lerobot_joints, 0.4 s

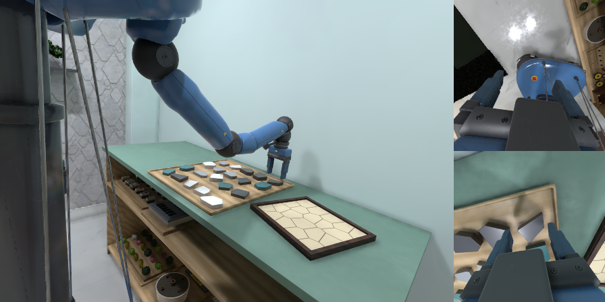R joints 53 43 66 0 -109 0, 430 -688 817, 0 0 -100, -80 -60 0, 68. L joints 2 -17 128 0 -111 -2, 322 225 707, 0 0 -100, 0 -100 0, 94. Torso joints 546. Base. Camera -563 -367 1133, 97 -8 -23, -6 -99 11
{"right_j1.pos": 53.5, "right_j2.pos": 43.2, "right_j3.pos": 66.0, "right_j4.pos": 0.1, "right_j5.pos": -109.1, "right_j6.pos": 0.0, "right_grip.pos": 72, "left_j1.pos": 2.3, "left_j2.pos": -16.6, "left_j3.pos": 127.6, "left_j4.pos": 0.0, "left_j5.pos": -111.0, "left_j6.pos": -2.3, "left_grip.pos": 100, "t1.pos": 545.6, "forward.pos": 0.0, "left.pos": 0.0, "turn_left.pos": 0.0}

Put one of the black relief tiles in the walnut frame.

{"right_j1.pos": 53.5, "right_j2.pos": 42.5, "right_j3.pos": 62.6, "right_j4.pos": 0.1, "right_j5.pos": -105.1, "right_j6.pos": 0.0, "right_grip.pos": 72, "left_j1.pos": 2.3, "left_j2.pos": -16.7, "left_j3.pos": 127.4, "left_j4.pos": 0.0, "left_j5.pos": -110.7, "left_j6.pos": -2.3, "left_grip.pos": 100, "t1.pos": 546.2, "forward.pos": 0.2, "left.pos": 0.1, "turn_left.pos": 0.0}
